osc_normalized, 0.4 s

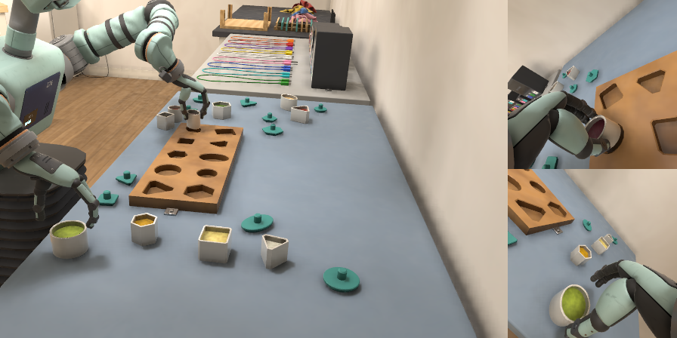R 449 -511 65, 1 0 -100, 100 0 1, 71, tips 13 -2 104, 18 81 105, 4 81 105. L 553 30 64, 0 0 -100, -84 -54 0, 27, tips 12 -18 105, 19 -57 105, 3 -58 105. Base. Camera 771 -1134 463, -4 91 -42, 100 7 5

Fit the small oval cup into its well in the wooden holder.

[0.001, 0.002, 0.001, 0.000, 0.000, 0.000, -0.75, 0.000, 0.000, 0.000, 0.000, 0.000, 0.000, 0.000, 0.000, 0.000, 0.000, 0.002, -0.055, 0.018, 0.016, -0.014, 0.70, 0.009, -0.001, 0.002, 0.000, 0.000, 0.000, 0.000, 0.000, 0.000, 0.000, 0.000, 0.000]
